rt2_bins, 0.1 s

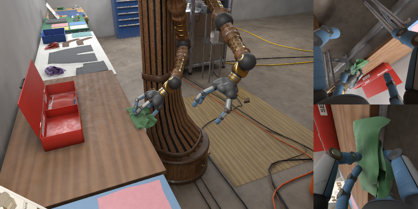R -5 -552 862, -56 -61 -56, 79 -19 -58, 34, tips 0 -26 177, 27 1 177, 1 27 177, -27 -1 177. L 406 -546 991, -44 -40 -81, 70 -72 -2, 160, tips 0 89 179, 90 0 179, 0 -90 179, -90 0 179. Base. Camera 643 -1505 1599, -41 76 -51, 89 46 -3

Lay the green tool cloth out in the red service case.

0 128 128 129 128 128 128 217 128 128 128 128 128 128 128 128 128 128 128 128 128 128 128 128 128 128 47 128 128 128 128 128 128 128 128 128 128 128 128 128 128 128
